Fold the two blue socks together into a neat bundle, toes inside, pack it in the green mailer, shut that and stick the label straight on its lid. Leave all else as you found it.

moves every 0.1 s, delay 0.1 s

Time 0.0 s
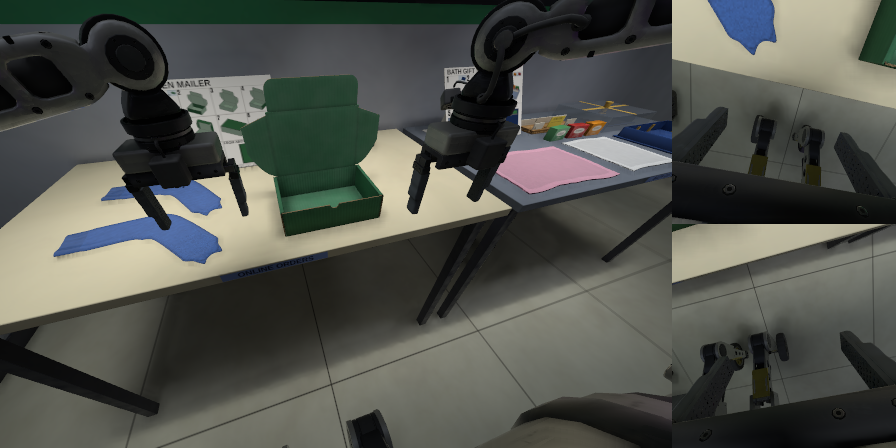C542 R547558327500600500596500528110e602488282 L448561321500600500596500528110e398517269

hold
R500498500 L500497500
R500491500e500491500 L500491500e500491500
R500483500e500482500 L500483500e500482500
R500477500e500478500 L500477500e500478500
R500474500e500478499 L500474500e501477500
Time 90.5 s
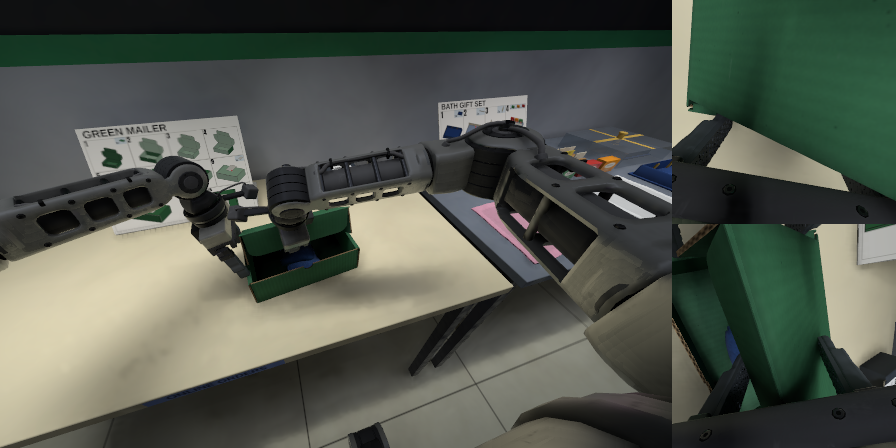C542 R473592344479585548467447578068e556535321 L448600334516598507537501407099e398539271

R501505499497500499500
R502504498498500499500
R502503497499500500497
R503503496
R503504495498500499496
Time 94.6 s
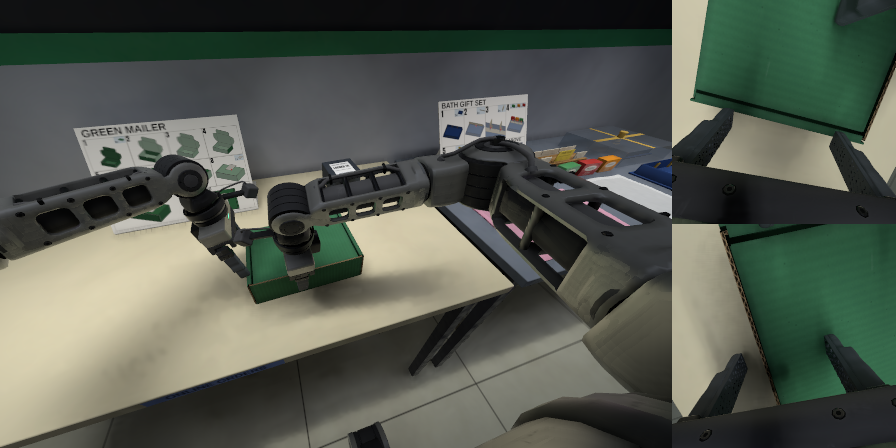C542 R480603327492596525470474592080e556540321 L448600333517598506536500407099e398539271

R489501489 L488505487
R489501489 L487505487
R489501489 L487505487
R490499489 L488503488
R493488493 L489492491
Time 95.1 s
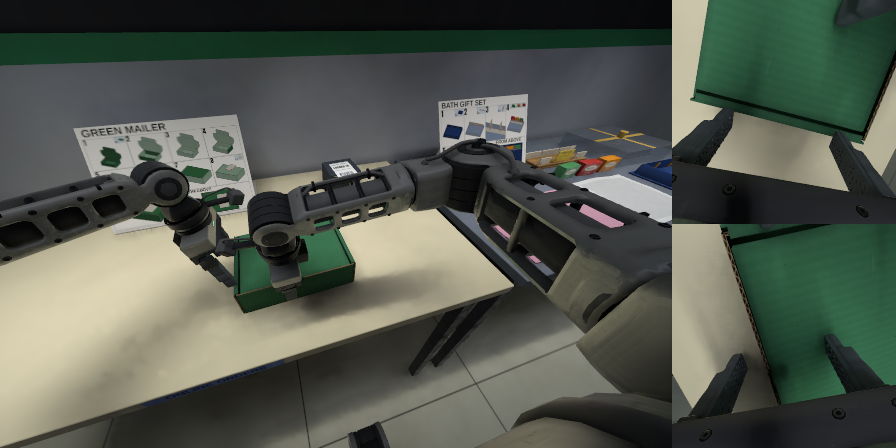C542 R474603321492596525470474592080e550541321 L442600327517598506536500407099e392539265

R497476498500500500485 L489480496500501502497e495485496
R500470500 L484472503499502506500e499481500
R501470500500500500481 L475472508497502509497e504482506
R500473501 L470475511496503510497
R500476501 L471478510496503510497
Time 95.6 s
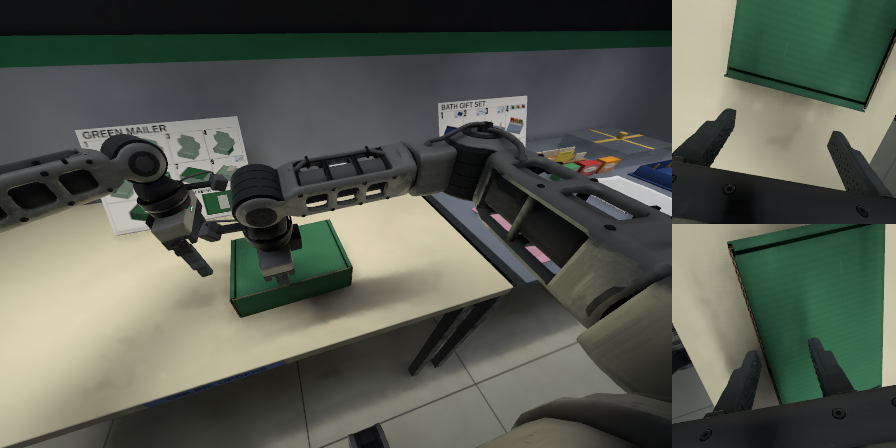C542 R473590320492596525470474592050e548535321 L433589328508600503534500406093e391533264

R500485500 L482486506498502507497
L494495502499500503497
L499500500500500500497
L500501500500500500497
L500501500500500500497
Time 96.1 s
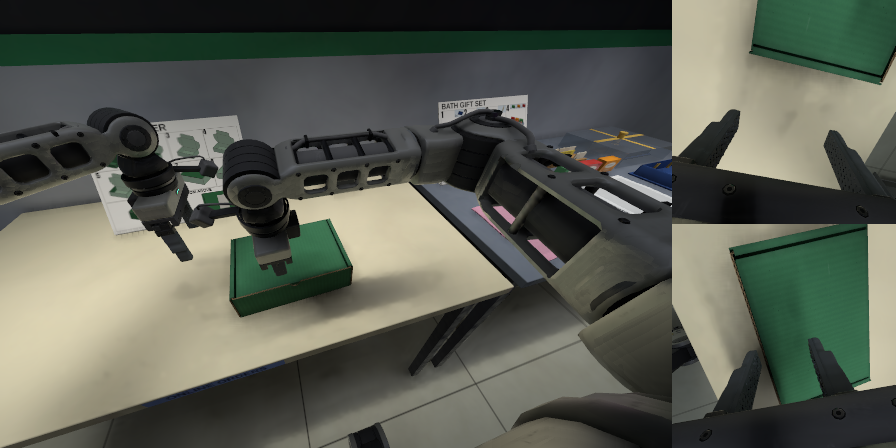C542 R473585320492597525470474592050e548532321 L426584330500600500531500405086e393529266

L501501500500500500497
L501501500500500500497
R500500500 L501501500500500500497
L501501500500500500497
L500501500500500500497
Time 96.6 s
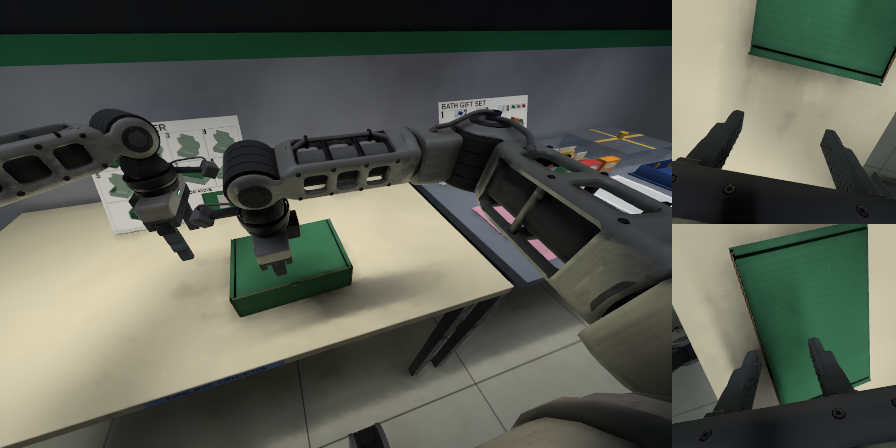C542 R473585320492597525470474592050e548532321 L427584330500600500531500405078e393529266

L500500500500500500497
L500500500500500500497
L500500500500500500497
L500500500500500500497
L500500500500500500497
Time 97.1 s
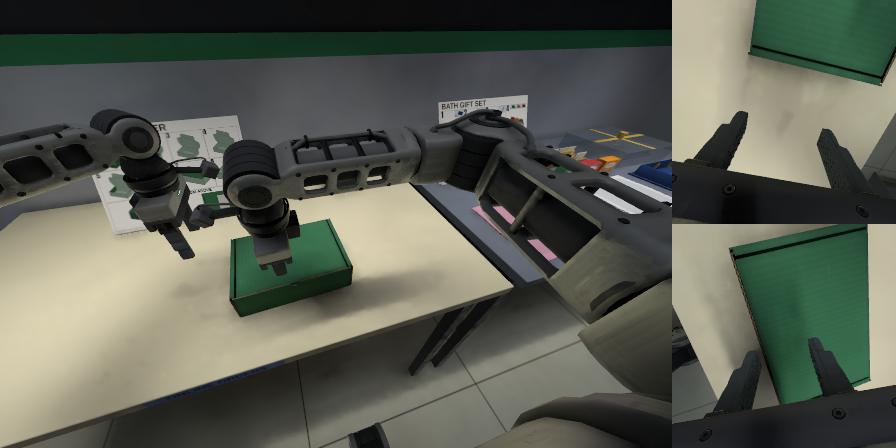C542 R473585320492597525470474592050e548532321 L427584330500600500531500405071e393529266

L500500500500500500497
L500500500500500500497
L500500500500500500497
L500500500500500500497
L500500500500500500497
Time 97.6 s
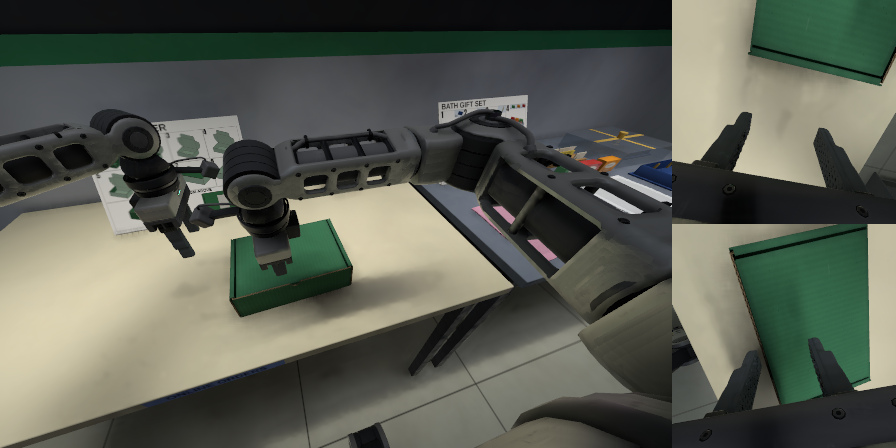C542 R473585320492597525470474592050e548532321 L427584330500600500531500405063e393529266

L500500500500500500497
L500500500500500500497
L500500500500500500497
L500500500500500500497
L500500500500500500497
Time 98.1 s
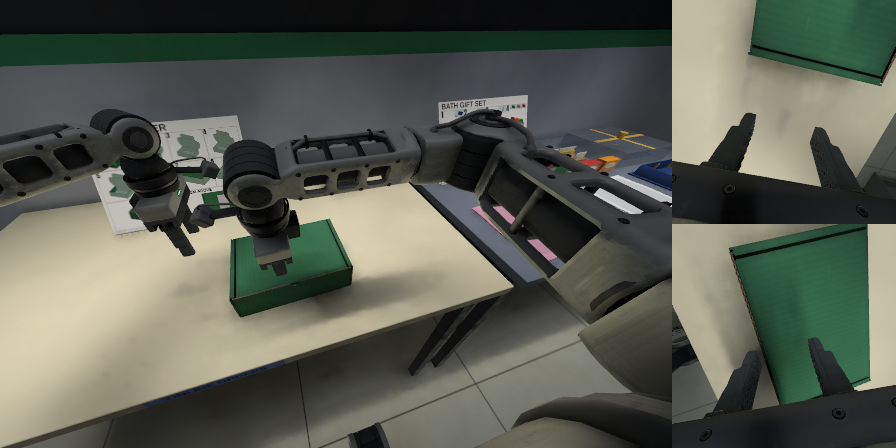C542 R473585320492597525470474592050e548532321 L427584330500600500531500405056e393529266

L500500500500500500497
L500500500500500500497
L500500500500500500497
L500500500500500500497
L500500500500500500497
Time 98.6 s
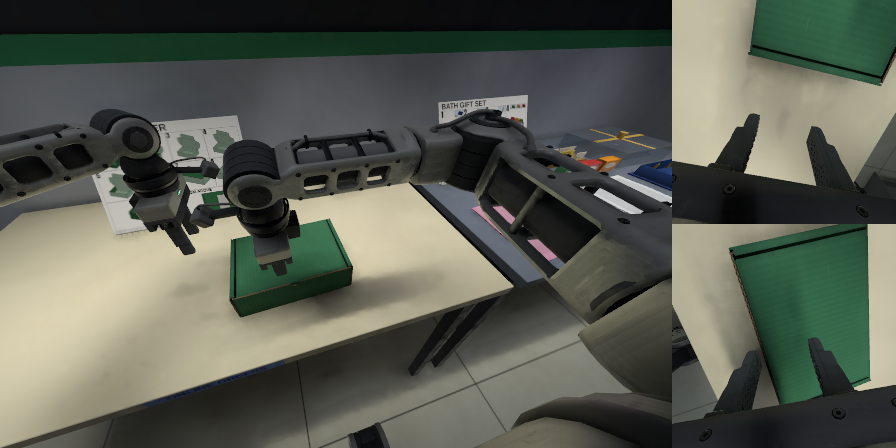C542 R473585320492597525470474592050e548532321 L427584330500600500531500405048e393529266

L500501500500500500497
L500501500500500500497
L500500500500500500497
L500500500500500500497
L500500500500500500497
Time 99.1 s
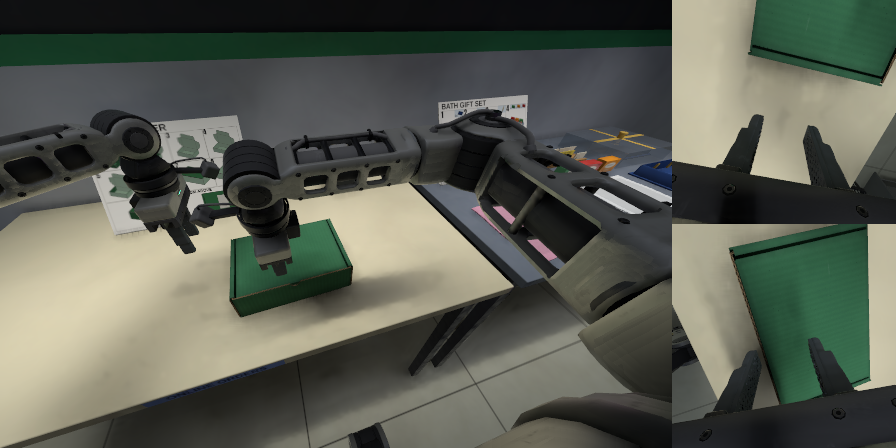C542 R473585320492597525470474592050e548532321 L427584330500600500531500405041e393529266

L500500500500500500497
L500500500500500500497
L500500500500500500497
L500500500500500500497
L500500500500500500497
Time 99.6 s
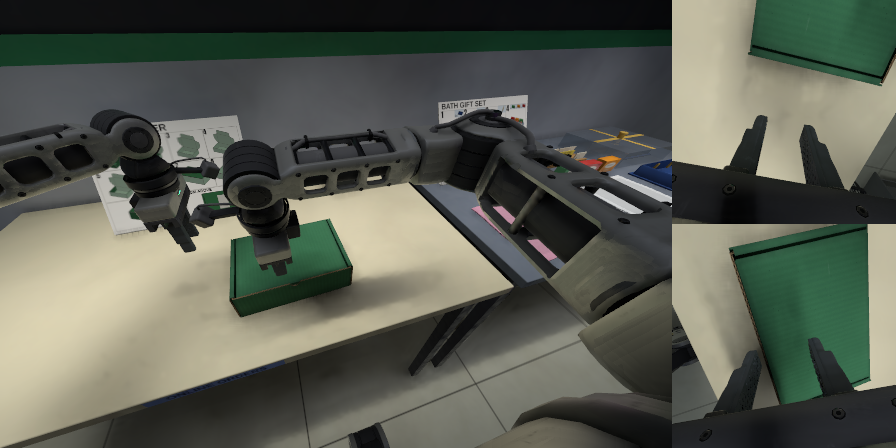C542 R473585320492597525470474592050e548532321 L427584330500600500531500405033e393529266

L500500500500500500497
L500500500500500500497
L500500500500500500497
L500500500500500500497
L500500500500500500497
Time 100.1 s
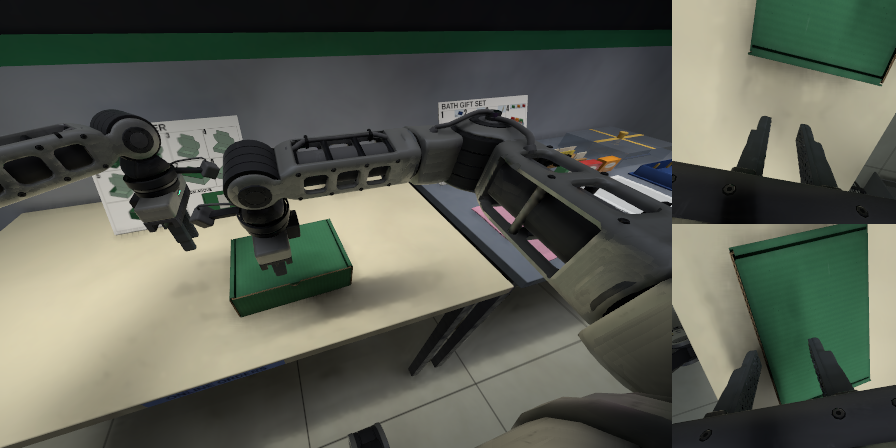C542 R473585320492597525470474592050e548532321 L427584330500600500531500405026e393529266

L500500500500500500497
L500500500500500500497
L500500500500500500497
L500500500500500500497
L500500500500500500497
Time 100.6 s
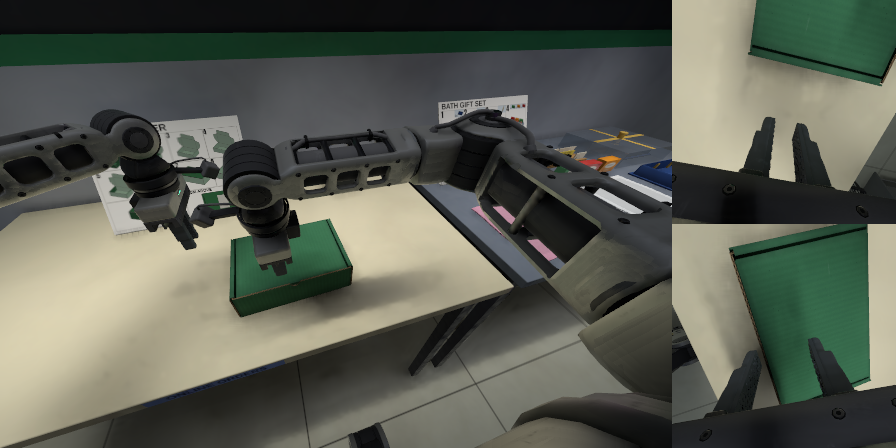C542 R473585320492597525470474592050e548532321 L427584330500600500531500405018e393529266

L500500500500500500497
L500500500500500500497
L500500500500500500497
L500500500500500500497
L500500500500500500497
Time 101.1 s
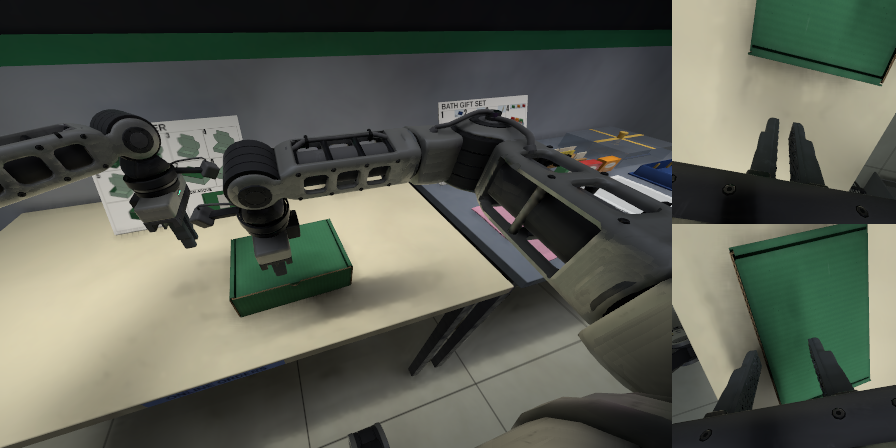C542 R473585320492597525470474592050e548532321 L427584330500600500531500405011e393529266

hold
L500500500500500500497
hold
R502500505501500501497 L500500500500500500497
R508501521506500502500
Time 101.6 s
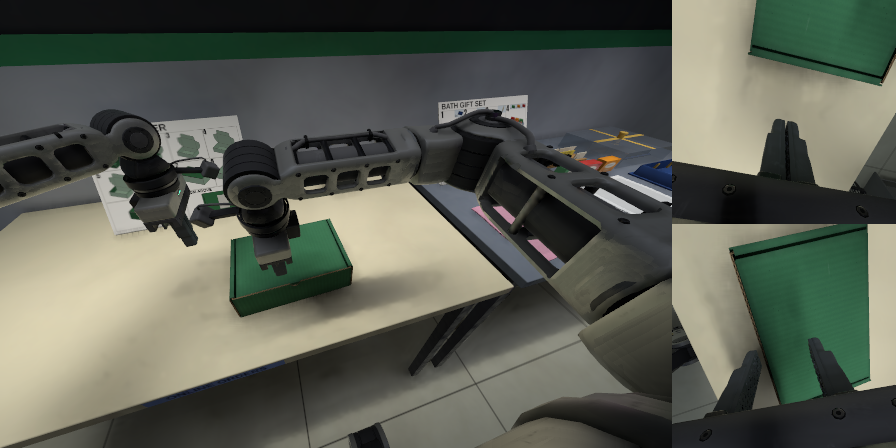C542 R473585320492596525470474592049e548532321 L427584330500600500531500405000e393529266

R515501536511500504497
R520501546515499505500
R522501551517499506496
R522501553518500506500
R522501553518500506500e531503495 Le500499500
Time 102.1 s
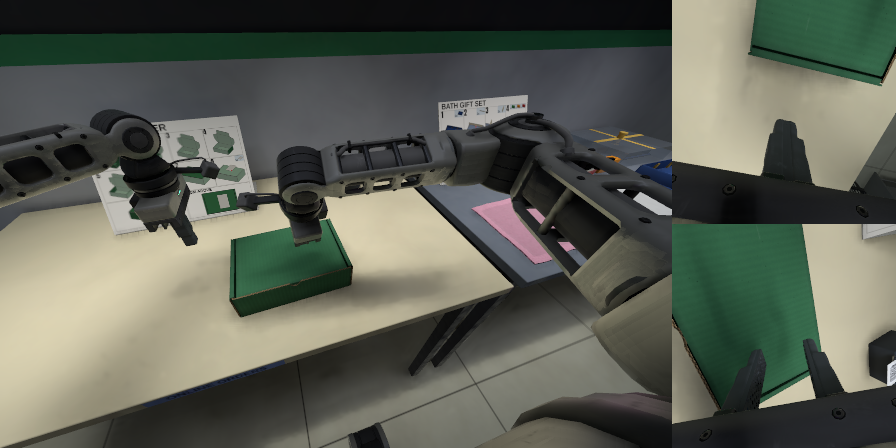C542 R483586342484586548472450582040e562533321 L427584330500600500531500405000e393529266

R522503553517500506500e528504494
R522505553517500506495
R523507552517500506500
R523508551517500506500
R522510550517500506500
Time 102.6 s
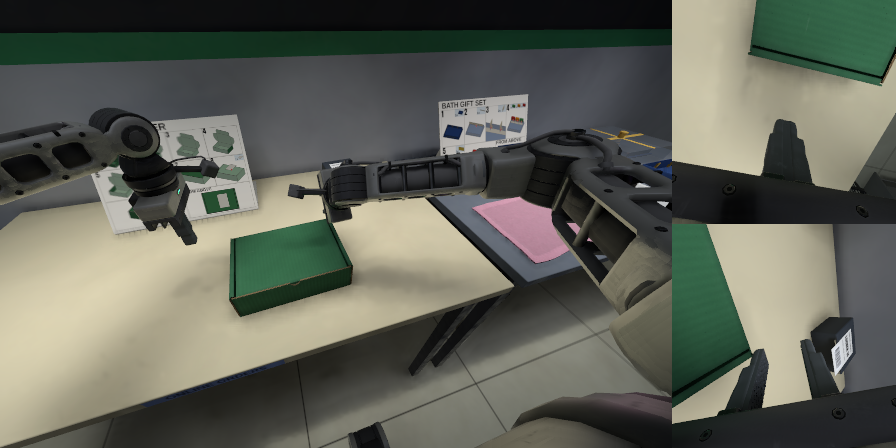C542 R495587371475564573480423561035e577537317 L427584330500600500531500405000e393529266

R521511550517500506497
R522512549517500506500
R522513549517500506500e500525494
R521514548517500507500e493529495
R519514546516500506500
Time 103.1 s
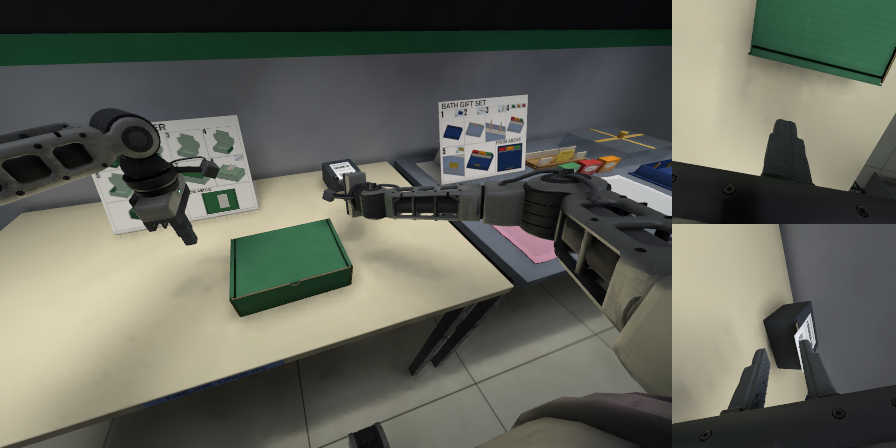C542 R507594399470535589488406533032e581549314 L427584330500600500531500405000e393529266

R518513539514500505500
R514510529511500504500
R507506515
R501502504
hold
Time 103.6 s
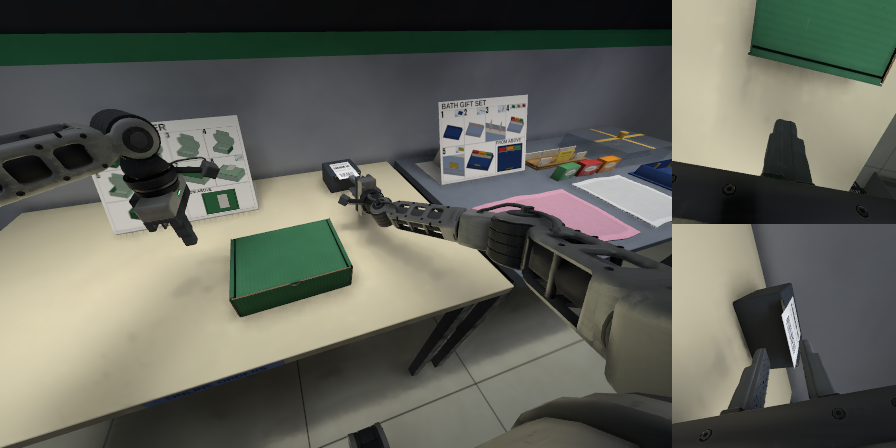C542 R514599414467516593494401515032e574563311 L427584330500600500531500405000e393529266

hold
R498500512500501501495
R497501523501501501491
R496501526
R496502523500500501484
R496501518
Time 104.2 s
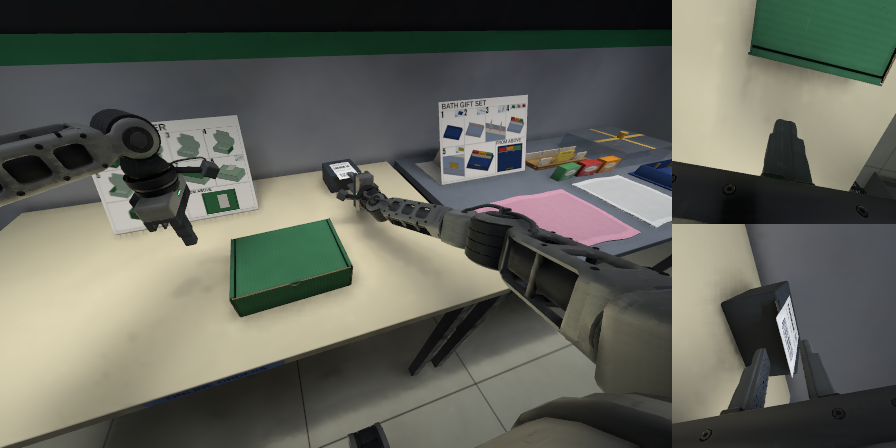C542 R513600422468515594495401514032e565565312 L427584330500600500531500405000e393529266

R497502512
R498500507
hold
R500500500
R500501500499501500493
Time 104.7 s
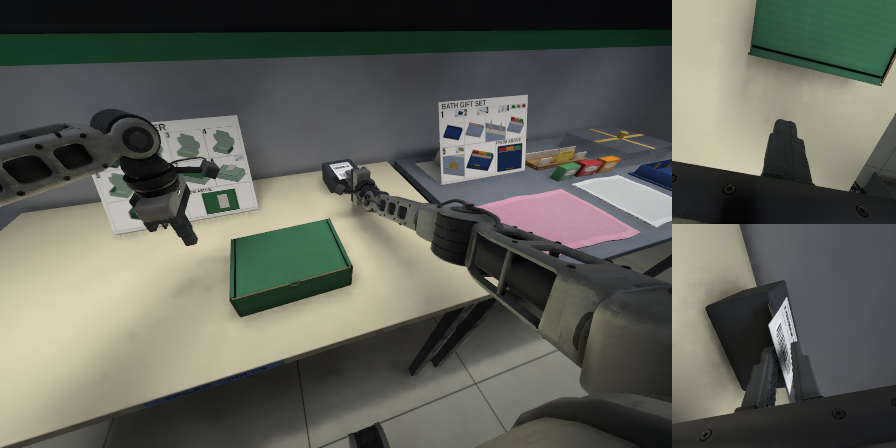C542 R512600428468515594496401514016e552563314 L427584330500600500531500405000e393529266

hold
hold
hold
R500500499500500500493
hold
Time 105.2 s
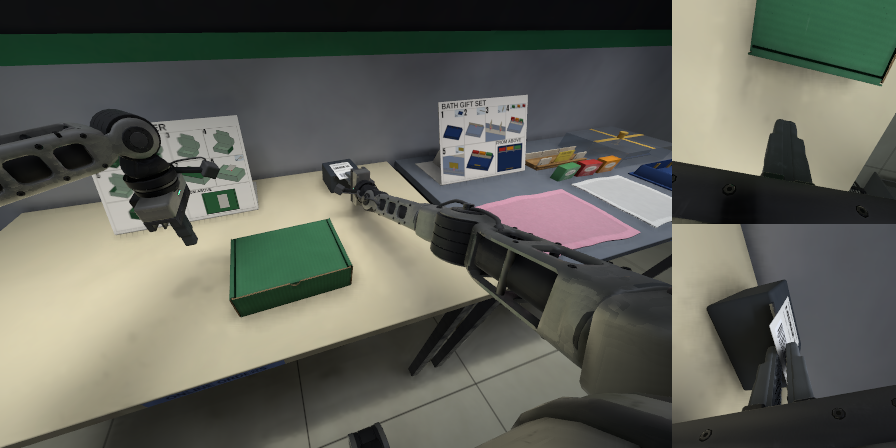C542 R512600428469516594496401515007e552564314 L427584330500600500531500405000e393529266

R501503499
R501502499
R501499499
R502492497e516497501
R502482495500500500500
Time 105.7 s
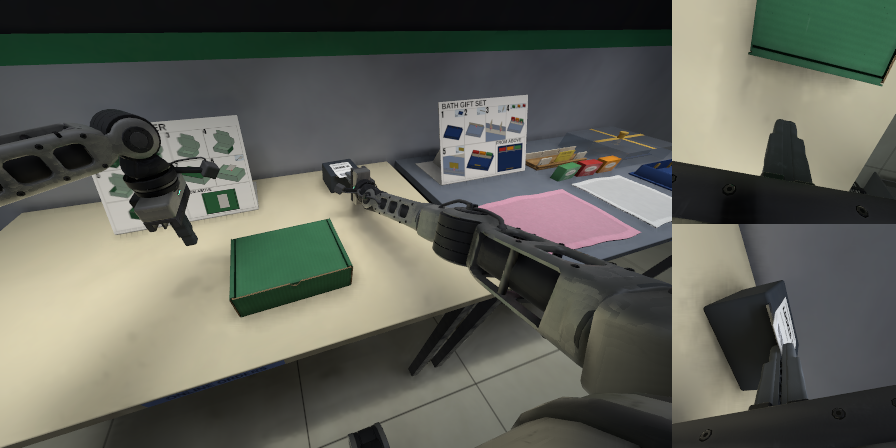C542 R512599428469515594496401515000e554564314 L427584330500600500531500405000e393529266

R503476492
R505474486
R507473477
R506473468
R500479460
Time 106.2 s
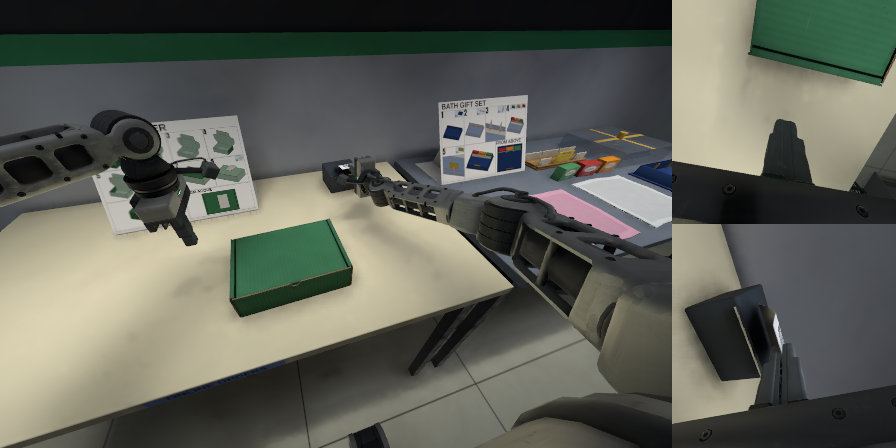C542 R514587421469515594496401515000e573557314 L427585330500600500531500405000e393529266

R490488454e527488493
R481495451
R477498451
R475500452
R475501452
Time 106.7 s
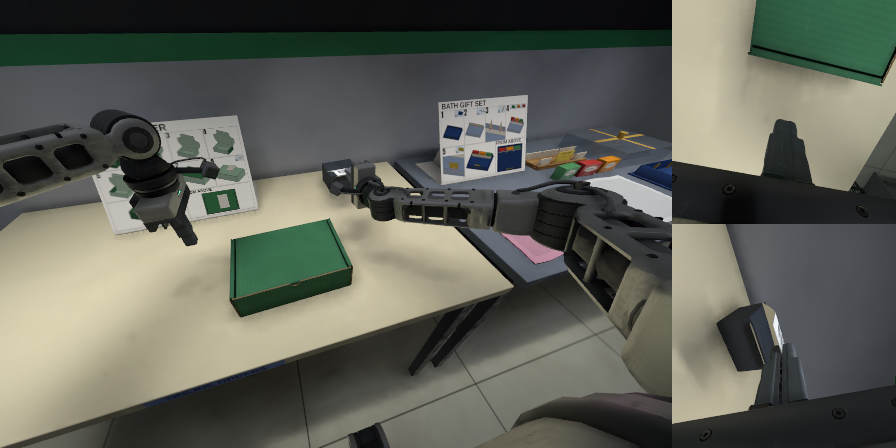C542 R509581396469516594495401515000e586552310 L427584330500600500531500405000e393529266

R474501452
R474501452499500500500e490508502
R475500452e486509503
R475500453e483511503
R476502453e479514503
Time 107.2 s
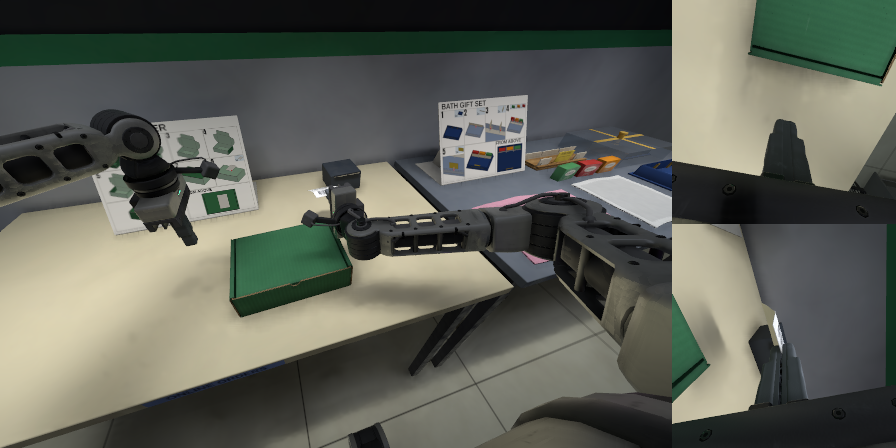C542 R495581369469517594495401516000e583557310 L427584330500600500531500405000e393529266

R476501453e475516502
R476501452e471517501
R475500452e467518500
R477501454e466518498
R479501459
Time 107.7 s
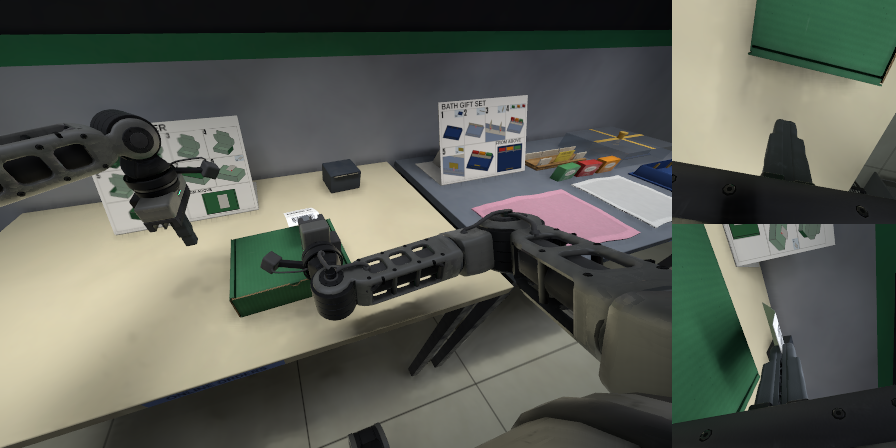C542 R482582343469517593495401516000e568566311 L427584330500600500531500405000e393529266

R484501469
R493500486
hold
R500500501
hold
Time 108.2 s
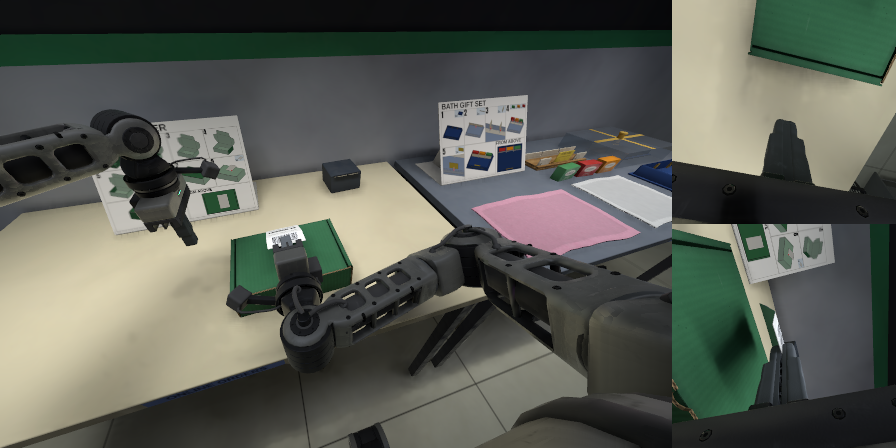C542 R476582330469517594495401516000e558571310 L427584330500600500531500405000e393529266

R500502500 L507501503
R500508500499500500500 L524503510
R501513500 L538504516
R501515499 L544505518
R501515498500500499500 L545506518
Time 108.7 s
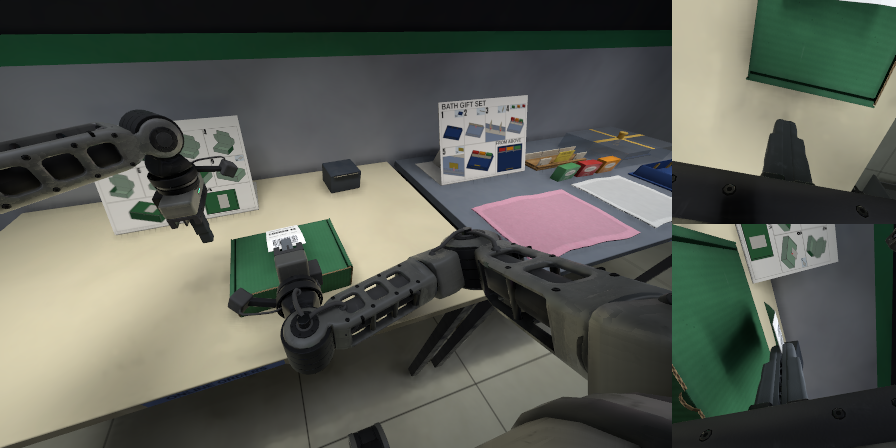C542 R475585330469517593496402517000e558572309 L436585334500600500531500405000e399530272

R500514498 L545506518e536502523
R500513498 L543507517e536502520
R501511498 L538509515e533503516
R501509498 L533511512
R501509498 L531512511
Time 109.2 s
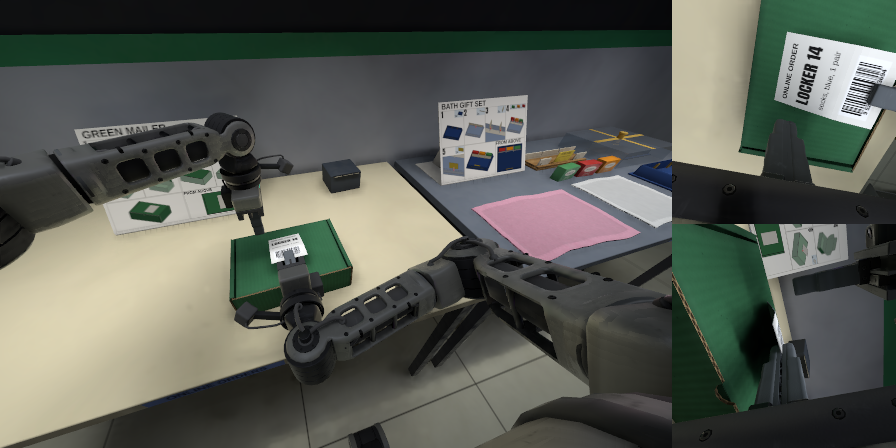C542 R476592329469518593495402517000e558575307 L459589343500600499531500405000e419532284

R500509498e498501499 L525514508
R500510498 L513518504
R500508499 L504519502
R500504499 L501517501
R500499499500500500510 L500512500
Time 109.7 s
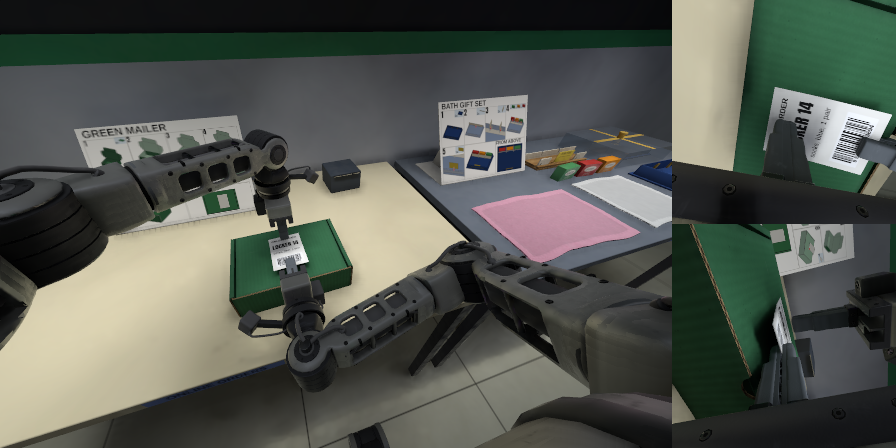C542 R476597328469518593495402517000e558577306 L470598347500600500531500405000e430537287

R500497499500500500509 L499506500
R501497496500500500504
R503497490 L499504500
R506497481
R508497473e502512490
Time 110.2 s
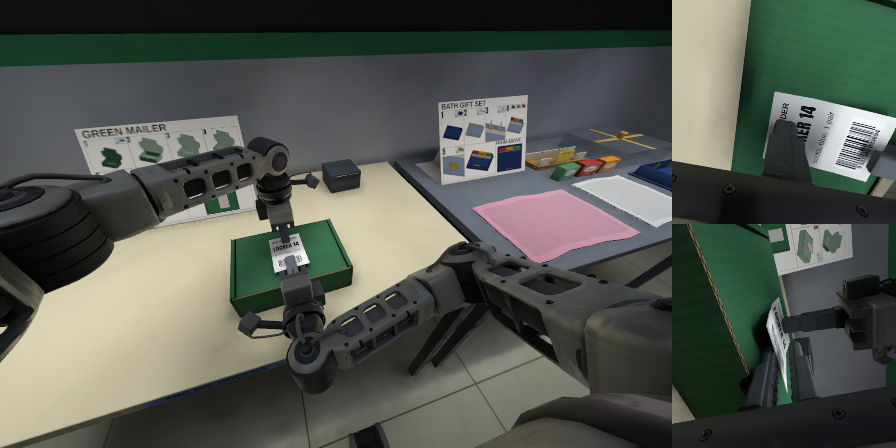C542 R477596326469517594495402516012e558577306 L470600347500600500531500405000e430538287

R514496479495500498508e510512489 L499501500
R523492499487501496500e524497499 L499494500
R532489517481501494509e537481509 L502489492
R537486524478500493500 L508492476
R538486528479499493507 L509501471
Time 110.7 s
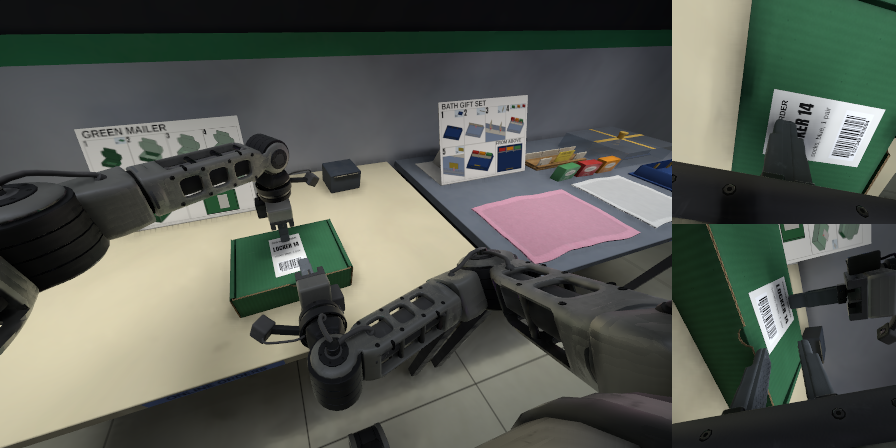C542 R487593322471535589489406533029e568577304 L470598345500600500531500405000e429537287

R536487535484500494500 L505511483e491503497
R535490540488500496505 L501514496e499504499
R534491542491500497500 L500508500e501503500
R533491543492500498505 L500500500500500500500
R532492544492500498500 L500493500
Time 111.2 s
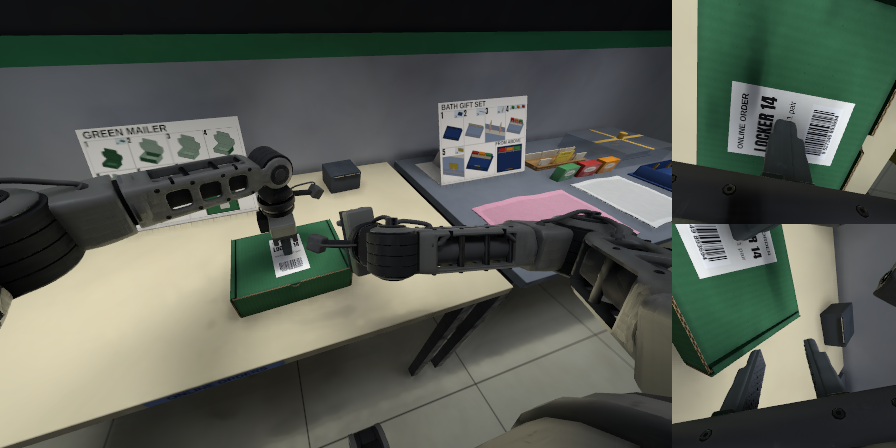C542 R507586341475561575481421558041e592559305 L473601338500600500531500405000e424538286

R531492541493500498504 L503489492
R528493536494500498500 L509491476
R520495526496500498500 L510501471
R509497512 L505512483
L501515495
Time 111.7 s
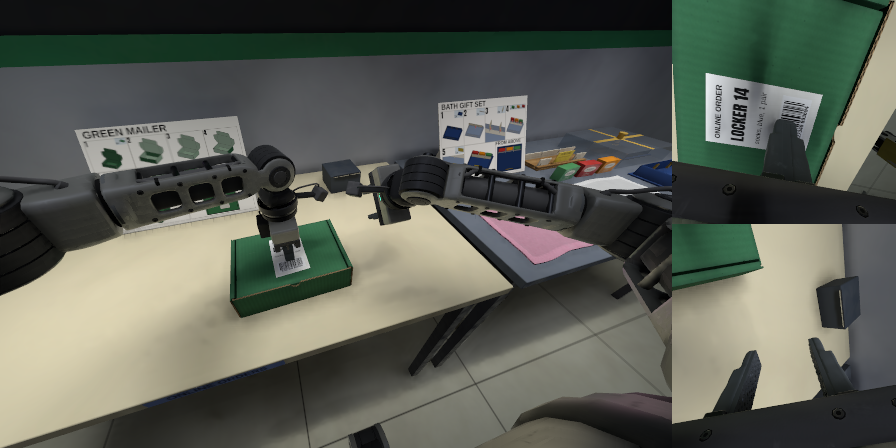C542 R522582361478571567478429567050e602548300 L476598330500600500531501405000e420537284

L500508500
R500501500 L500500500e501496501
L500491500
L497479500500500500510
L491468500501500500507
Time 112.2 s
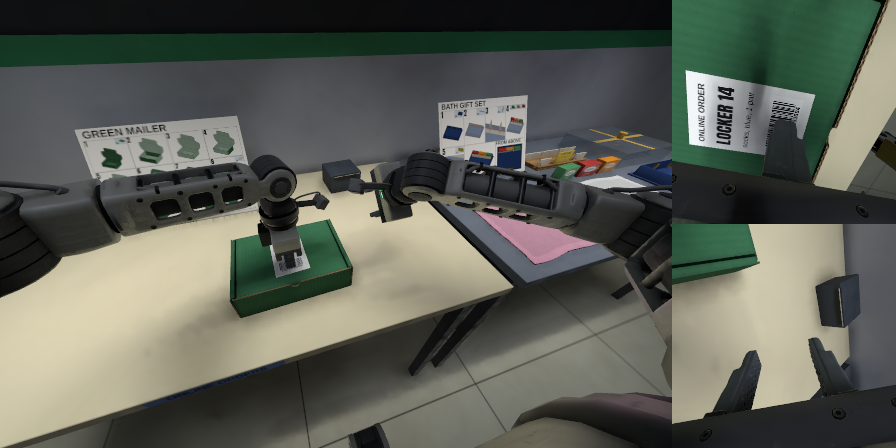C542 R523582362478571567478429567050e603548300 L476600328500600500531500405000e419536284

L479468498502500500513
L461475492504500501500
L448482488505500502516
L443485486505500502500e454488467
L444485486505500502515
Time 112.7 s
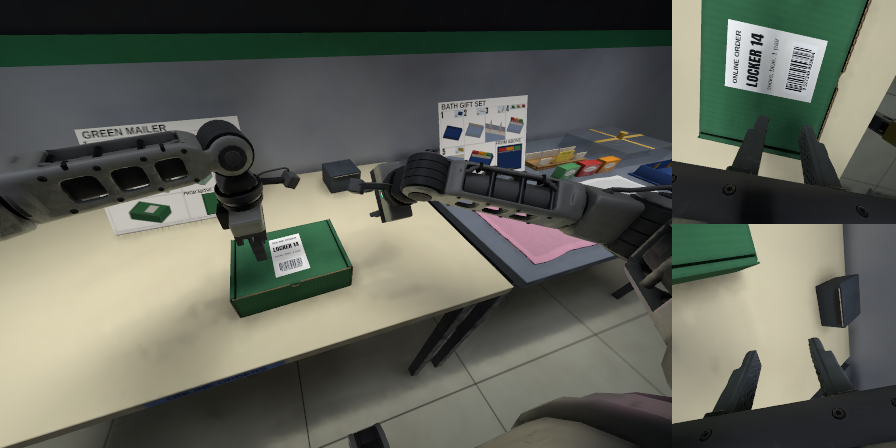C542 R523582362478571567478429567050e603548300 L460585325498600506531506405034e405530276

L444486486505500502500
L447487487505500502511
L454488489504500502500
L467491492503500502500
L484496496
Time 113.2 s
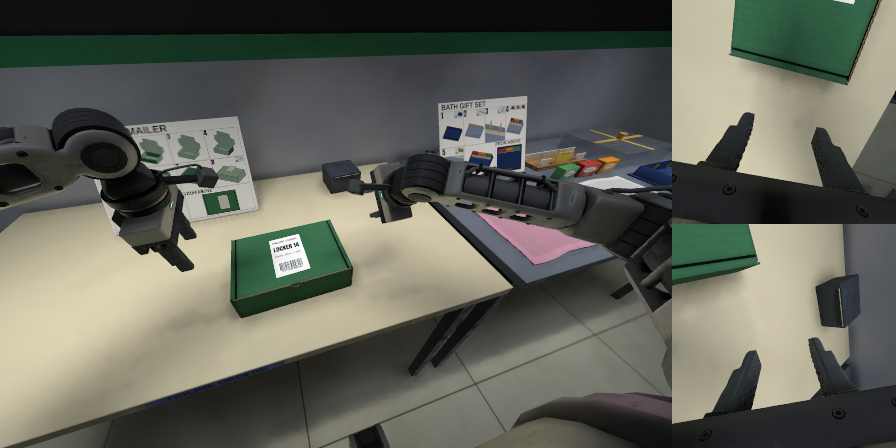C542 R523582362478571567478429567050e603548300 L431578318495599516531516406060e385527256

hold
hold
hold
hold
hold
L500499501
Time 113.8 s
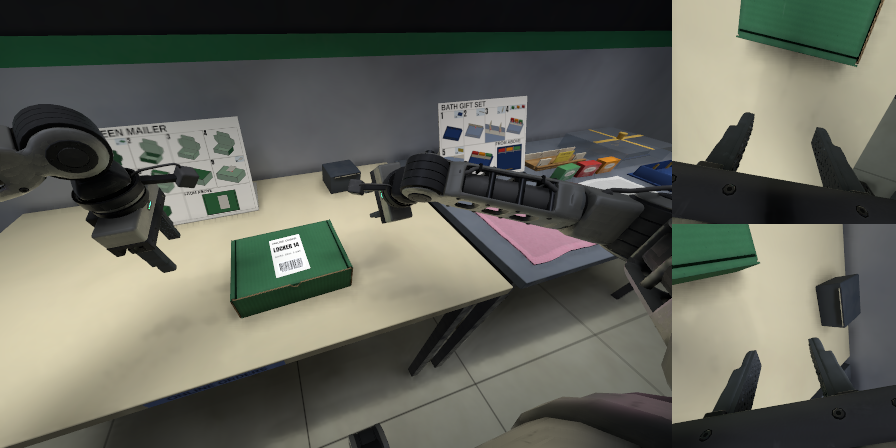C542 R523582362478571567478429567050e603548300 L427577317494598517531518407060e383527253

L499499501
hold
hold
hold
hold
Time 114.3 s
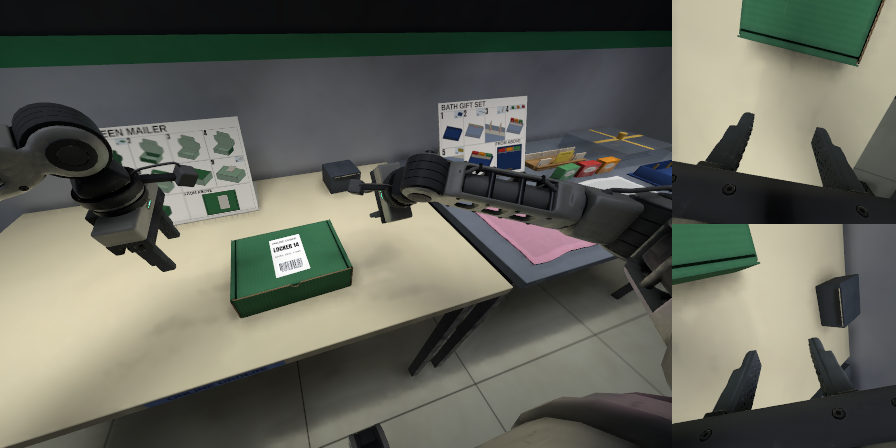C542 R523582362478571567478429567050e602548300 L427577317494598517531518407060e383526253

hold
hold
hold
hold
hold
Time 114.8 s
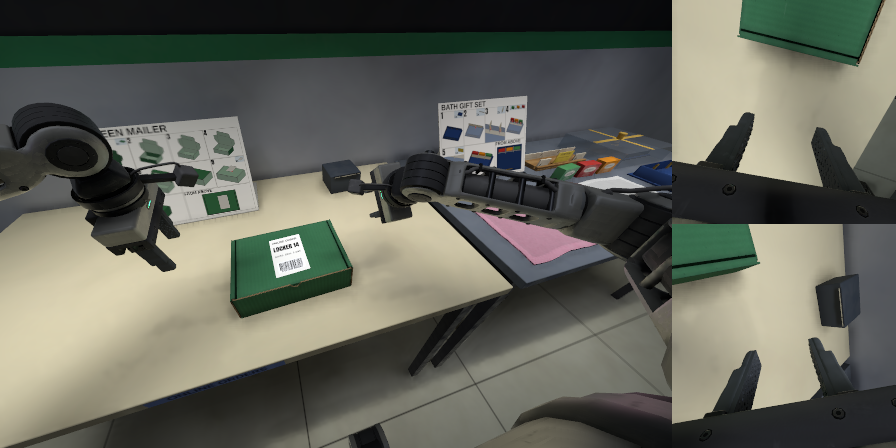C542 R523582362478571567478429567050e602548300 L427577317494598517531518407060e383526253

done
